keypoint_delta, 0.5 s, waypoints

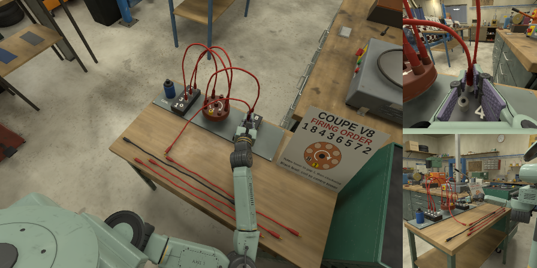R 209 752 526, 27 22 94, 96 0 -27, 14. Base. Camera 851, -1 86 51, 100 1 0

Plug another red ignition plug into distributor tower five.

R497495490486502505515502496 B500500500
